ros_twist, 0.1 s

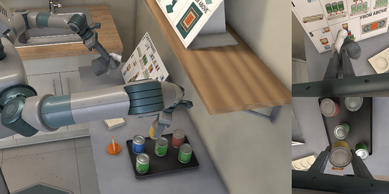R 591 -269 181, -4 24 -97, -54 -82 -18, 57. L 615 304 198, 54 -22 -81, -41 -91 -3, 11. Base. Camera 7 -1086 1225, 40 64 -65, 87 -49 6

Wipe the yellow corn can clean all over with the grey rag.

right_twist: {linear: {x: 0.027, y: 0.218, z: 0.124}, angular: {x: 0.62, y: 0.91, z: -1.58}}
right_gripper: {position: 0.047}
left_twist: {linear: {x: -0.057, y: -0.223, z: 0.072}, angular: {x: -0.04, y: -0.23, z: -0.72}}
left_gripper: {position: 0.006}
cmd_vel: {linear: {x: 0.000, y: 0.000}, angular: {z: 0.00}}
